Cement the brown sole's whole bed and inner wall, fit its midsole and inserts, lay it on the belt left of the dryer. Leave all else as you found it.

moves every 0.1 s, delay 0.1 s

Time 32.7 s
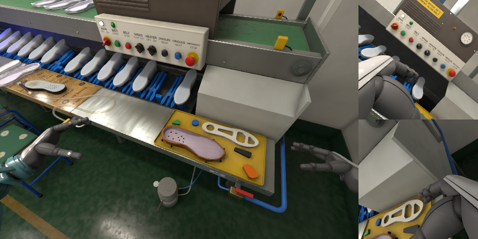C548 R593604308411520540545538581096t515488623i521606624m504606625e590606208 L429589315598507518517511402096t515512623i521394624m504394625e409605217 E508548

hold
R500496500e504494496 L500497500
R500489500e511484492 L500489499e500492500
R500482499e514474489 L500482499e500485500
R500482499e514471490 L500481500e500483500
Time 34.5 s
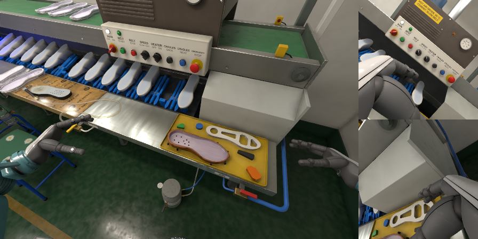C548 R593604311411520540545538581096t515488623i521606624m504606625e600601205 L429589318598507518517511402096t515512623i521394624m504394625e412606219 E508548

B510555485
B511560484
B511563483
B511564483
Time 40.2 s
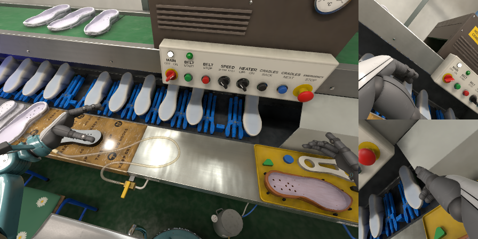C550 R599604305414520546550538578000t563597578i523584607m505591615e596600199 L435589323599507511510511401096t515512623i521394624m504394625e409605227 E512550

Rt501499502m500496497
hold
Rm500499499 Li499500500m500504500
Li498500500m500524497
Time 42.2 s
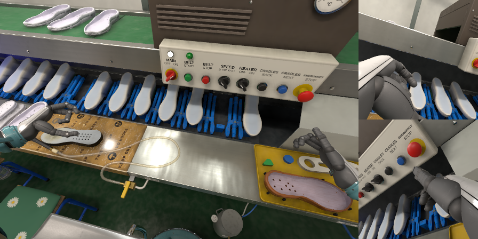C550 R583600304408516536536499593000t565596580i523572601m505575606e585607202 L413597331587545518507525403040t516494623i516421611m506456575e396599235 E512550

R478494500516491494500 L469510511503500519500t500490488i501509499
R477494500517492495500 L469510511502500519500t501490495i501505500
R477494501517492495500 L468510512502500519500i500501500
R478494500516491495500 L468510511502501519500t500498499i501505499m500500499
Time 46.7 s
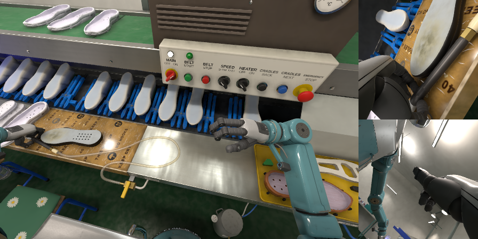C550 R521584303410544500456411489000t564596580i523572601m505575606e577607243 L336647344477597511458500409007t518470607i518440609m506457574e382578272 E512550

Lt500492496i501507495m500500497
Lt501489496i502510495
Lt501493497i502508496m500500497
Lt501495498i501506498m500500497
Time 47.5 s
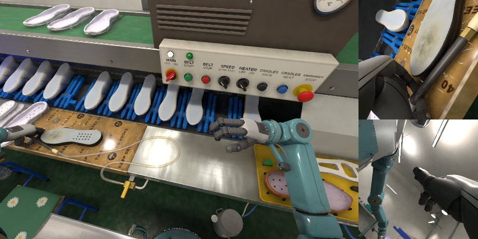C550 R521584303410544500456411489000t564596580i523572601m505575606e577607243 L336647344477597511458500409005t518468606i518440608m506456568e382578272 E512550

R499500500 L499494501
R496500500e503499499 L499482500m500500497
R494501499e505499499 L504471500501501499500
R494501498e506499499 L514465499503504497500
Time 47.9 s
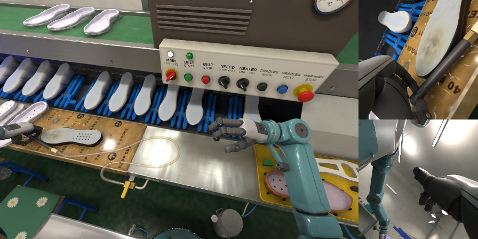C550 R520584303410544500456411489000t564596580i523572601m505575606e578606243 L336641344477597512457501410005t518468606i518440608m506456564e380577267 E512550

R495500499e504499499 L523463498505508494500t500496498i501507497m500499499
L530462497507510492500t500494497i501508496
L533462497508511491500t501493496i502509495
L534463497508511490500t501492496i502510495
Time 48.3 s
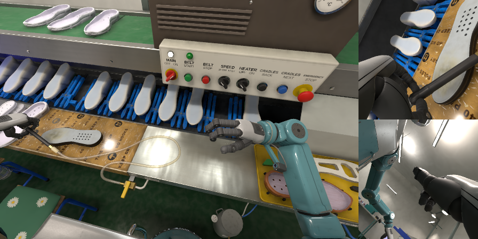C550 R519584303410544500456411489000t564596580i523572601m505575606e579606243 L348625344489597522447513417005t518468606i518440608m506455563e377578256 E512550

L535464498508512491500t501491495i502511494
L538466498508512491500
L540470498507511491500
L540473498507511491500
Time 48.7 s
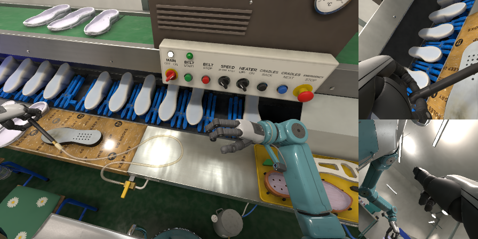C550 R519584303410544500456411489000t564596580i523572601m505575606e579606243 L365610343505594534436529429004t518467606i518440608m506455563e378580251 E512550

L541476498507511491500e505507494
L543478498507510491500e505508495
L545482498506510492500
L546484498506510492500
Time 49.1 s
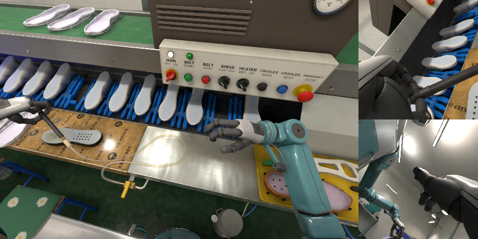C550 R519584303410544500456411489000t564596580i523572601m505575606e579606243 L381602343520590540431542440004t518467606i518440608m506455563e379583249 E512550

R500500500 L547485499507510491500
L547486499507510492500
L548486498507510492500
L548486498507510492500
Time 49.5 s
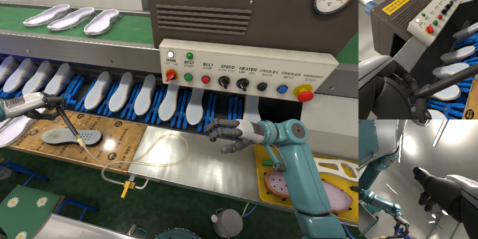C550 R519584303410544500456411489000t564596580i523572601m505575606e579606243 L404595342537582545429556457004t517467606i518440608m506455563e385590248 E512550

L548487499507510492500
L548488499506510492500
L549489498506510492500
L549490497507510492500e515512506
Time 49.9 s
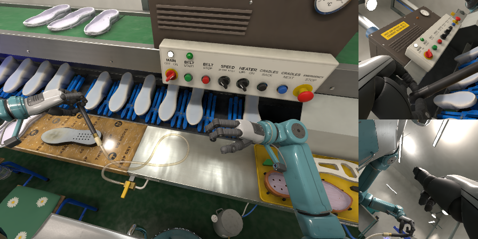C550 R519584303410544500456411489000t564596580i523572601m505575606e579606243 L425589341552572545430567473004t517467605i518440608m506455563e391596251 E512550

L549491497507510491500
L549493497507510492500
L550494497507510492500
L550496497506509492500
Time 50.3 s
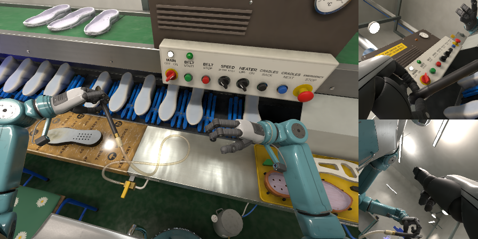C550 R519584303410544500456411489000t564596580i523572601m505575606e579606243 L447585339566561543436576490004t517467605i518440608m506455563e399601254 E512550

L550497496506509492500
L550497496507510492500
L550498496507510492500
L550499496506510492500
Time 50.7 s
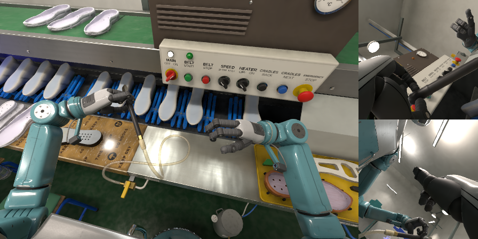C550 R519584303410544500456411489000t564596580i523572601m505575606e579606243 L466584338577551539444582505004t517467605i518440608m506455563e408605258 E512550

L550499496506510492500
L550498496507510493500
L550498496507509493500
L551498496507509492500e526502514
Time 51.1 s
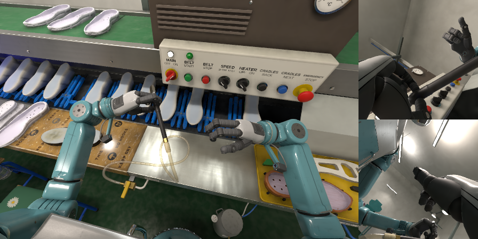C550 R519584303410544500456411489000t564596580i523572601m505575606e579606243 L487583336587538531455587520004t517467605i518440608m506455563e421609263 E512550

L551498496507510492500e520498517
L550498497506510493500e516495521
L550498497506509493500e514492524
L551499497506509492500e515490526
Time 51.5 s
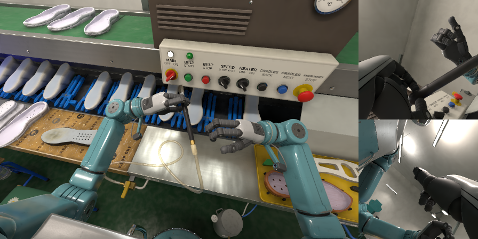C550 R519584303410544500456411489000t564596580i523572601m505575606e579606243 L512581333595524520470589536004t518467605i518440608m506455563e432607273 E512550

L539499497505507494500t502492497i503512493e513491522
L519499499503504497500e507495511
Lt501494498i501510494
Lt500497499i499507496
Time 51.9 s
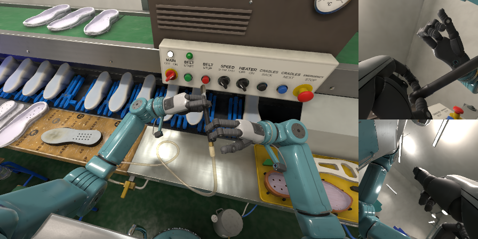C550 R519584303410544500456411489000t564596580i523572601m505575606e579606243 L522581332597518514478588542004t518467606i520440608m506455563e436605279 E512550

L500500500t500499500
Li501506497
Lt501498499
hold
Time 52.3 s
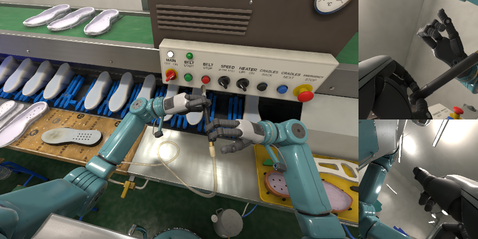C550 R519584303410544500456411489000t564596580i523572601m505575606e579606243 L522581332597518514478588542005t518468606i518440608m506455563e436605279 E512550

R499501500501499500500 L499500499499500500500t501496498i502507496
R497509499504494497500 L498500494498502501500t501493497i502510494e492499500
R494517498506488494500 L497500489497504502500i502511494e488499501
R491521499507487493500 L497500486497505503500t501491497i502512494
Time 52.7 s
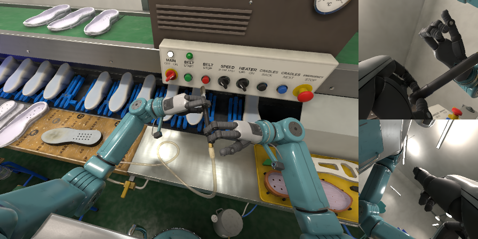C550 R518588302412548494454413481000t564596580i523572601m505575606e579605246 L522581330597520511477589541005t518468606i518440608m506455563e433605279 E512550

R489521501506488494500e501491520 L498500487497505503500
R486519503504493496500e502491515 L498500491498504502500
R484518506e497495510
R481518508e494497508
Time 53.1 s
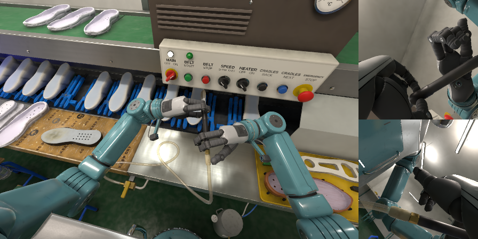C550 R512596303416554488452418470000t564596580i523572601m505575606e578602253 L521581326597523505477589539005t518468607i519441608m506455563e431604279 E512550

R482517507500500500500e496497508
R489510505e499497506
hold
hold
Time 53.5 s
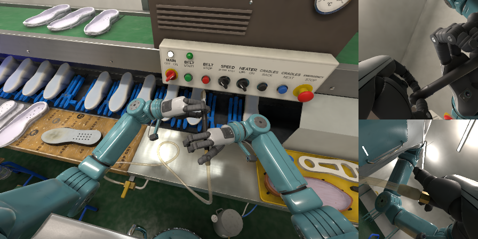C550 R507601305416553487452418470000t564596580i523572601m505575606e577601255 L521581326597523505477589539005t518468607i519441608m506455563e431604279 E512550

Ri500494495m500492495
Ri499490491m500488491
Ri499490491m500488490
Ri500491490m500490489
Ri500499499m500499499
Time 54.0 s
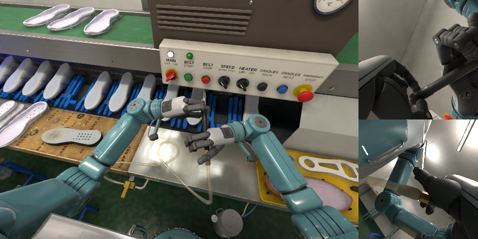C550 R507601305416554488452418470000t564596580i522563593m505564598e577601255 L521581326597523505477589539005t518468607i519441608m506455563e431604279 E512550

Ri500498498m500498498
Rt498501500i500498497m500498497
Rt496502499i500497496m500497496
Ri500497496m500496495
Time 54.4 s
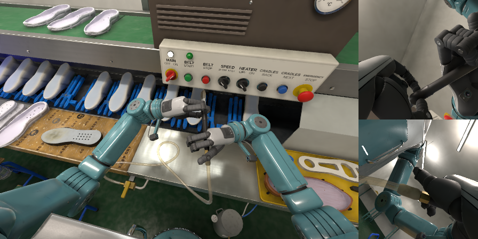C550 R507601305416554488452418470000t564596580i522559589m505560593e577601255 L521581326597523505477589539005t518468607i519441608m506455563e431604279 E512550

Rt496502499i500497496m500497495
Rt495502499
Ri500498496m500497495
Ri500497495m500497494
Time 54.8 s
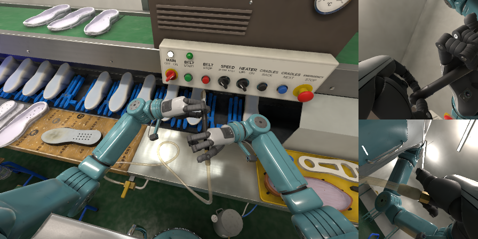C550 R507601305416554488452418470000t559598579i522555583m505556587e577601255 L521581326597523505477589539005t518468607i519441608m506455563e431604279 E512550

Rt498501500i500498495m500497494
Rt498501500i500498495m500498494
Ri500498495m500498494
Ri500498495m500498494
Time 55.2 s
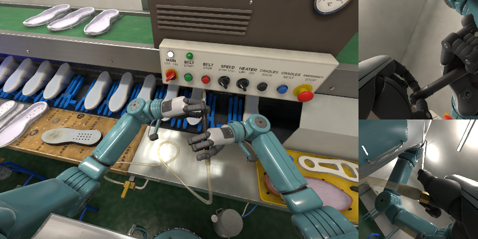C550 R507601305416554488452418470000t555600578i522553577m505553579e577601255 L521581326597523505477589539005t518468607i519441608m506455563e431604279 E512550

Ri500499495m500499494
Ri500499495m500499495
Rm500500496
Ri500500497m500500496
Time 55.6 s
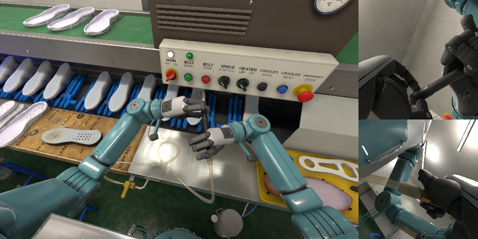C550 R507601305416553488452418470000t555600578i522551571m505551572e577601255 L521581326597523505477589539005t518468607i519441608m506455563e431604279 E512550

Rt501499500i500500496m500500496
Rt504498501m500500496
Rt507497501m500500497
Rt509496502i500500496m500500497 Lt501495498i500506497
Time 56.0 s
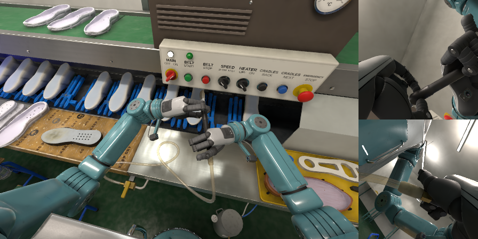C550 R507601305416553488452418470000t556600578i522550570m505551567e577601255 L521581326597523505477589539005t518468607i519441608m506455563e431604279 E512550

Rm500500497 Lt500500499i500501500
Rm500500497 Lt500501500i500499500
Ri501500496m500500497 Lt500502500i501499500
Rm500501497 Lt500503500i500498499
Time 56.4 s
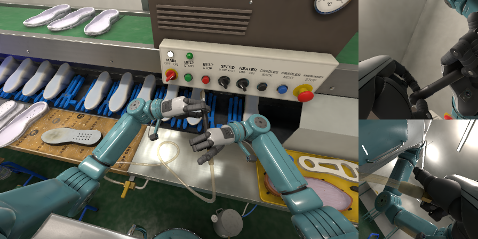C550 R507601305416553488452418470000t564596580i522550569m505550565e577601255 L521581326597523505477589539006t518469607i519439609m506455563e431604279 E512550

Ri500500497m500500498 Lt500503500i500498499
Ri500500497 Lt499509501i499491499m500501504
Ri500500496m500501496 Lt499506500i498492499m500502507
Lt499503500i498495500m500501508
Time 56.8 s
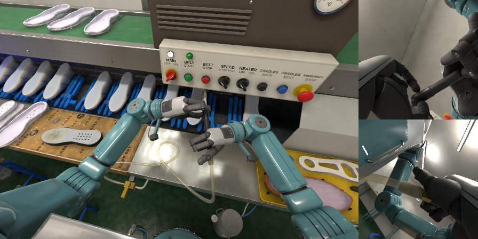C550 R507601305416553488452418470000t565596580i522549569m505549564e577601255 L521581326597523505477589539016t518475607i519433608m506456565e431604279 E512550

Rm500501496 Lt500499499m500500506
Ri500500496 L491498500m500499504
Rm500501496 L474495499m500499503
R500499499498500499500 L460497498500499502500t500499500i500501500
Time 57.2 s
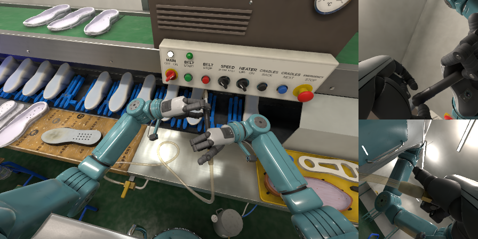C550 R507601305416553488452418470000t565596580i522548568m505549563e577601255 L520581326597523505477589539018t517476607i517430608m506457572e430604279 E512550

R502497499494501498500i500500495m500501496 L455505497500497507500t500499500
R504494498490503498500 L456515497499496512500e457492487
R506491497485504497500m500501496 L457523498499495515500e455489486
R506490496482505496500m501502495 L457527499499495516500e458487485
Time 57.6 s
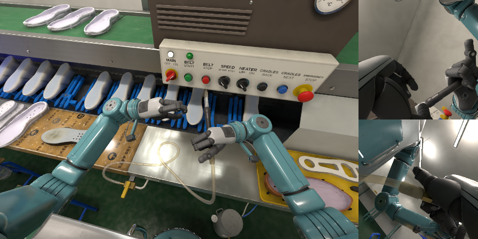C550 R508600305417554485450416478000t565596580i522547568m505548562e578601254 L502583325594532509467587538017t517475607i517431608m506456574e415603274 E512550

R506489496482505496500i501500495 L457528499499494516500e461485484
R507489496482504496500 L458528499498494516500
R507490495481504496500m500502495 L458528499498494517500
R507490496481505496500i500501495 L458528499498495517500
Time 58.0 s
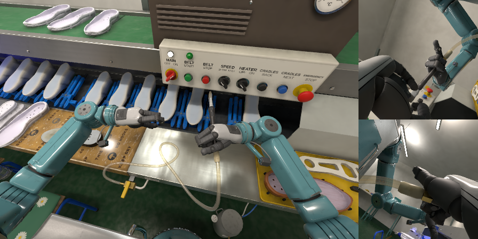C550 R511595303419554477444417503000t565596579i522547567m505547561e583601250 L483595325583553516445577532017t517475606i517431608m506456574e398597267 E512550

R507490496482505496500 L458528498499495517500
R507490496482504496500 L458529498499494517500
R506490496482504496500i501501495m501502495 L459529498499494517500e475477486
R506490496481505496500 L462528496498494517500
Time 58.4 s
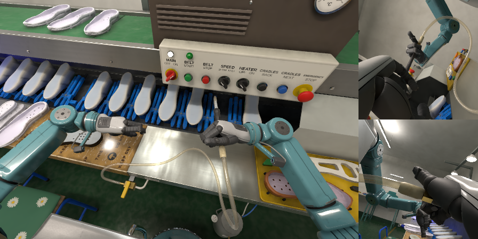C550 R514591300420551468441425529000t565596579i522546567m505546560e589601247 L465608325566572521425561526017t517475606i517431608m506456574e387589260 E512550

R506490495481505495500 L467527491498494517500
R507491495482504496500 L475527482498494517500
R507492496482504496500i500501494m500503495 L484527474499494517500
R506493497482505496500 L492527466499494517500
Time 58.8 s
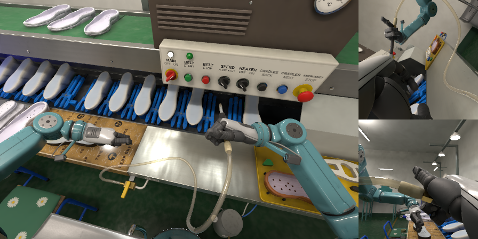C550 R516587298421546460439439551000t565596579i522546567m505546560e595599243 L450620321545586524411542517017t517475606i517431608m506456574e378580253 E512550

R505493497482505496500 L499526460498494517500
R505495496481505496500 L504525456498494517500
R505496497481504496500 L506525453498494517500
R505497497482504496500 L506525452499494516500e499497480
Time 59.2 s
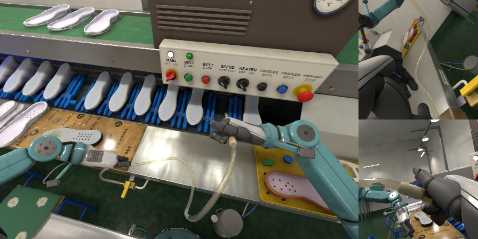C550 R519583296420538453441462571000t565596579i522546566m505546559e602595240 L448634302516596525401515507017t517475606i517431608m506456574e371568244 E512550

R504498497482505496500 L506525453499494516500e510517468
R504500497481505496500 L504520465499495513500e514523468
R504502497482505496500e514488497 L501510484
R504504498482504496500 L500503497500500503500
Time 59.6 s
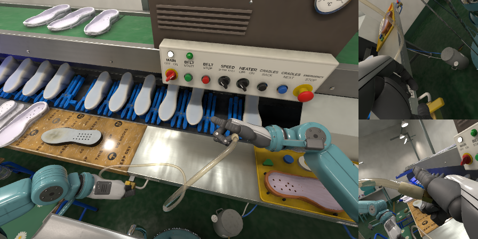C550 R520582295419530450444483581000t565596579i522546566m505546559e606592239 L449642286497597524400497500017t517475606i517431608m506456574e374573234 E512550

R503507499482504496500
R502510499481505495500 L500500500500500500500
R501512499482505495500
R500514500482505496500
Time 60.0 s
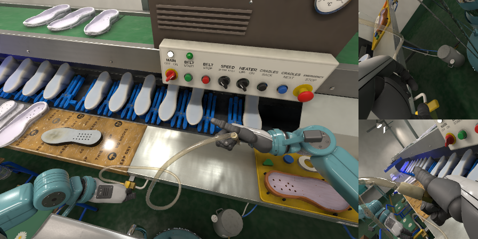C550 R522585294417521449449509586000t565596579i522546566m505546559e611588238 L449643285494597524400494499017t517475606i517431608m506456574e374574233 E512550

R500514500482505496500
R501514500482504496500
R501514500482504496500
R500511500486504496500
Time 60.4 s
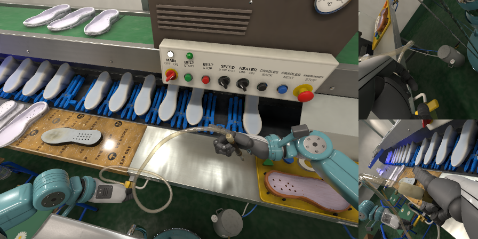C550 R522590294415513450456535583000t565596579i522546566m505546559e613586237 L449643285495597524400495499017t517475606i517431608m506456574e374574233 E512550

hold
R500501500
R500500500500500500500m501503495
hold
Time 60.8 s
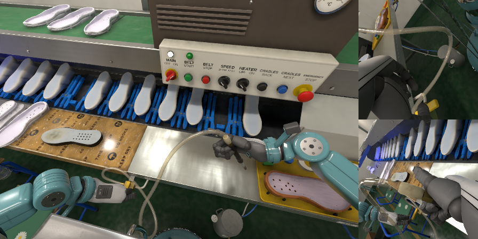C550 R522593294413509451461546579000t565596579i522546566m505546559e613585237 L449643285495597524400495499017t517475606i517431608m506456574e374574233 E512550

hold
R500500500
hold
hold
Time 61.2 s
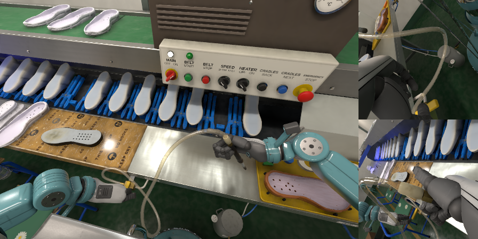C550 R522593294413509451460547579000t565596579i522546566m505545559e613585237 L449643285495597524400495499017t517475606i517431608m506456574e374574233 E512550

hold
hold
hold
hold
